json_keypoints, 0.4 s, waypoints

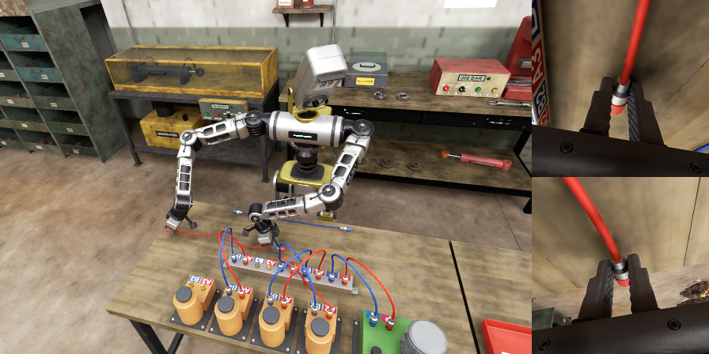R 407 -530 837, 1 -45 -89, 100 1 0, 16. L 376 -50 824, -4 35 -94, -99 -11 0, 16. Base. Camera 1146 200 1838, -74 -27 -62, -29 95 -6
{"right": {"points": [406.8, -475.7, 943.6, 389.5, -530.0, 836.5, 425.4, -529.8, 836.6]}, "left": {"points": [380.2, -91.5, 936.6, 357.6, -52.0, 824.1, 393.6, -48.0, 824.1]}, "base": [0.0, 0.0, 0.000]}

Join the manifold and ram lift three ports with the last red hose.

{"right": {"points": [440.8, -489.7, 1025.3, 432.3, -482.5, 905.4, 451.8, -486.8, 905.4]}, "left": {"points": [380.8, -39.8, 976.5, 373.8, -52.3, 856.9, 392.8, -45.8, 856.8]}, "base": [0.1, 0.1, 0.000]}
